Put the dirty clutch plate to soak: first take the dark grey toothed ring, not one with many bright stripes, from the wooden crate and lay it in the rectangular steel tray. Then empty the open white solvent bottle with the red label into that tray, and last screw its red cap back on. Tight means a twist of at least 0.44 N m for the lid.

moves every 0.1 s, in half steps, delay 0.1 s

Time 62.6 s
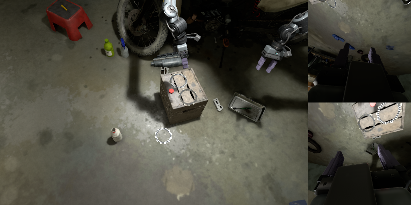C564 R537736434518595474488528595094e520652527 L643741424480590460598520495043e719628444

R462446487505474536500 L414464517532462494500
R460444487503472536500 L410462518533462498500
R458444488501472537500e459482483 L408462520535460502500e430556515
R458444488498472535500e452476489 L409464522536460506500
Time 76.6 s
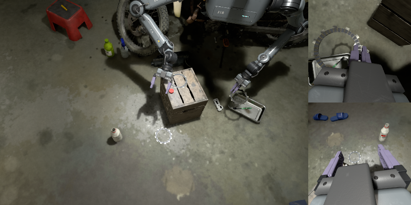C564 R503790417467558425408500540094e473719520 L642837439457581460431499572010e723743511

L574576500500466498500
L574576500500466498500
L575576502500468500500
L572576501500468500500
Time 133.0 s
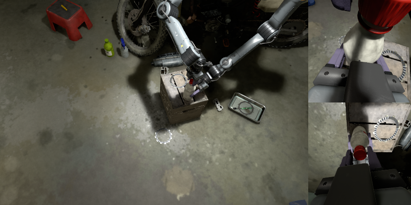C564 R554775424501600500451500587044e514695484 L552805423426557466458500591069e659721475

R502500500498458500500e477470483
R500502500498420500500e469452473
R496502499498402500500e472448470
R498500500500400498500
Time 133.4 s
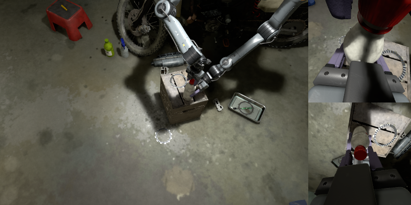C564 R554775424501600500420501560044e509687479 L552805423426557466458500591069e659721475

R500500500500398500500e487468481
R502500501500398500500
R502500500500398500500
R500500498498400500500
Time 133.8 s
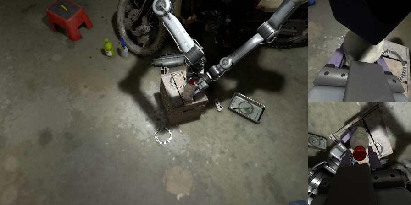C564 R554775424501600500401501487044e507681475 L552805423426557466458500591069e659721475

R498500500498400500500
R498500500500398500500e494470483
R500500500500398500500
R502498500498400500500
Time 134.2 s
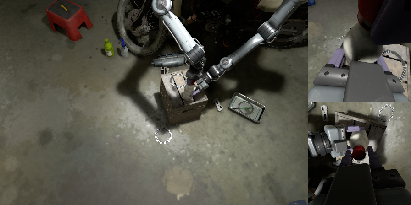C564 R554776424501600500438501421044e506676471 L552805423426557466458500591069e659721475

R502500500498400500500
R500500500500398500500
R500500500500398500500
R500500500500400500500
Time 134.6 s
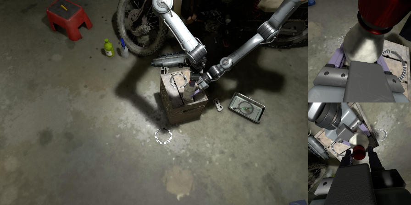C564 R554776424501600500519500402044e507671468 L552805423426557466458500591069e659721475

R500500500498398500500
R500498500498398499500
R500500500500398500500
R500500500500400500500
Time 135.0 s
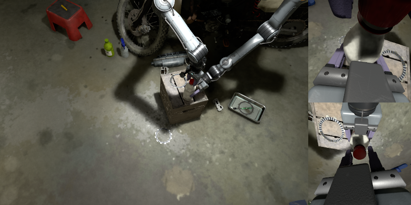C564 R554775424501600500577499436044e507665464 L552805423426557466458500591069e659721475

R500500500498400500500e509466479
R500500500498398500500
R500498500500398500500
R500500500500400500500e506484490
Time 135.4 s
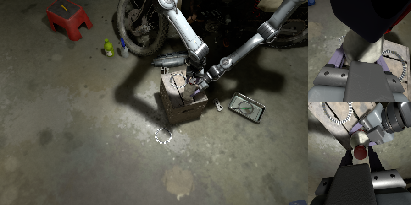C564 R554776424501600500600499508044e510658460 L552805423426557466458500591069e659721475

R500500500498400499500e501492496
R498500500498406500500e498498500
R498498500500442500500
R500500500500480500500
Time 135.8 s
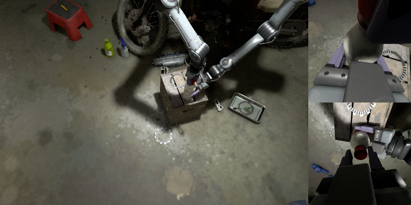C564 R554775424501600500571500570044e510657459 L552805423426557466458500591069e659721475

hold
R500500500500500500500
R500500500500500500460
R500500500500500500460
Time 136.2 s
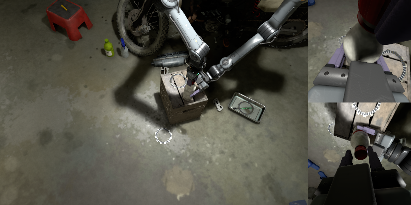C564 R554775424501600500568499573044e510657459 L552805423426557466458500591069e659721475

R500500500500500500460
R500500500500500500460
hold
hold
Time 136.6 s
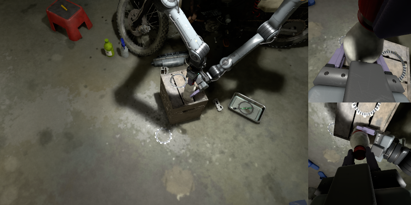C564 R554775424501600500568499573033e510657459 L552805423426557466458500591069e659721475

hold
hold
hold
hold
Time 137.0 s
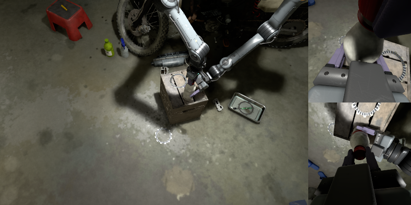C564 R554775424501600500568499573033e510657459 L552805423426557466458500591069e659721475

R500500500500542500500
R500502500502584500500
R500502500502598500500
R500502500500596500500
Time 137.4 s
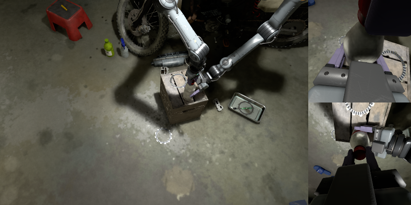C564 R554775424501600500595499532033e508661462 L552805423426557466458500591069e659721475

R502502500500596500500
R502502500500598500500
R502502500500598500500
R500502500500598500500
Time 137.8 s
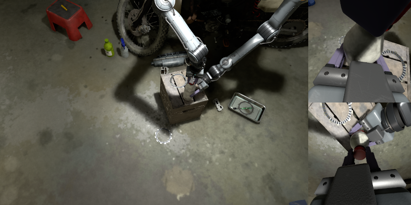C564 R554776424501600501591499459033e507668467 L552805423425557466458500591069e659721475

R500502498500598500500
R500502498500598500500e497522515
R501500498498598500500
R501500498498596500500
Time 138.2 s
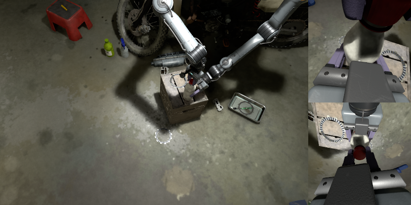C564 R554776424501600501548500412033e507674470 L552805423426557466458500591069e659721475

R501500498498596500500
R500500498498598500500
R500500498500598500500
R500500498498598500500
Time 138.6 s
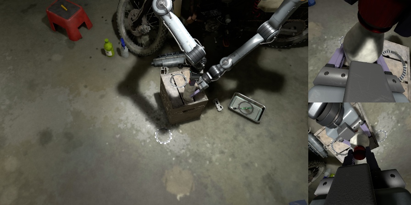C564 R554776424501600501476501403033e507680474 L552805423426557466458500591069e659721475

R500500498498598500500e502518516
R500500498498598500500
R500500498498598500500
R500500498498592500500e499504504
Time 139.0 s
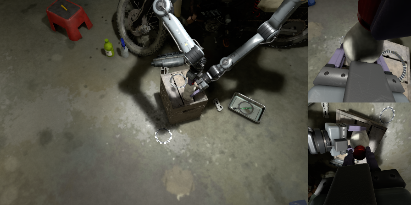C564 R554776424501600501412501453033e509685477 L552805423426557466458500591069e659721475

R500500498500568500500
R499500496500544500500
R500500498498532500500
R500500500498530500500e496496499
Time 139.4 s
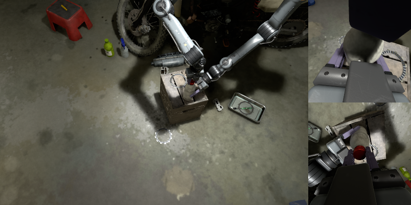C564 R554776424502600501400502491033e509685477 L552805423426557466458500591069e659721475

R500500500498530500500e494486491
R500500498498530500500
R500500498498530500500
R500500498498530500500
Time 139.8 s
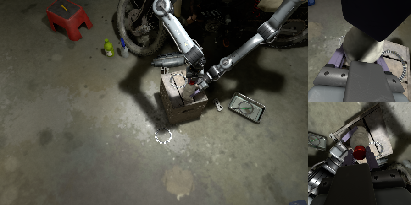C564 R554776424502600501401502513033e508684477 L552805423425557466459500591069e659721474

R500500500498530500500
R500500500500530500500
R502500500500522500500 L500500500500498500490
R501500498500516500500
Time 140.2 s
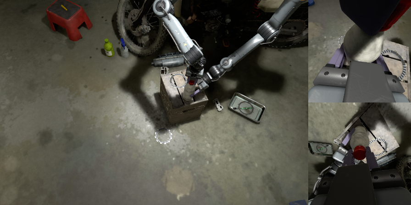C564 R554776424501600500405501530033e509685478 L552805423425557467459500591068e660721474

R501500498500514500500
R500500500498514500500
R500500500498514500500
R500500500502498500500 L500500500500500500500
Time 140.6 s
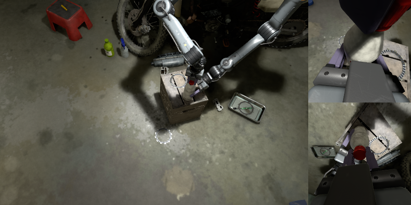C564 R554776424501600500408501538033e509686478 L552805423425557467460500592068e660721474

L500500500
R500500500500496500500
hold
hold
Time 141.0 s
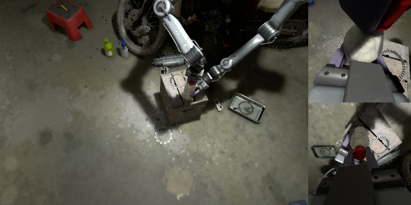C564 R554776424501600500407501536033e509686478 L552805423425557467459499591067e660721474

R500500502500510500500
R500500500500518500500
R501500498500516500500
hold
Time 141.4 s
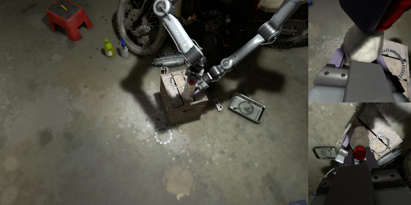C564 R554776424501600500409501542033e509686478 L552805423424557469462499592067e660721473

hold
hold
R500500500500506500523 L500500498500494500527
hold
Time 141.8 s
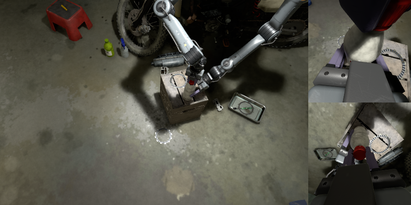C564 R554776424501600500410500543033e509686478 L552805423424557469462499592067e660721473

hold
hold
hold
hold
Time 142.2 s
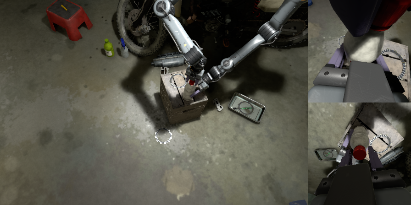C564 R554776424501600500410500544056e509687478 L552805423425557468460499592090e660721474

hold
hold
R500496500 L504500501
R498490500e493488496 L509498504
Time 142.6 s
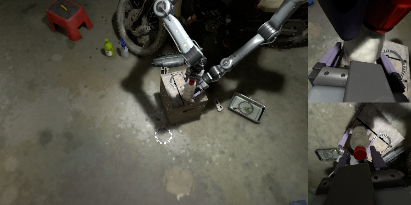C564 R554776424501600500411500545056e509687478 L552805423425557467460499591094e660721474

R499480502e485478491 L519496510
R500470508e482472492 L528492514
R502466524e474466496 L537490518
R505466544e466460502 L546488522
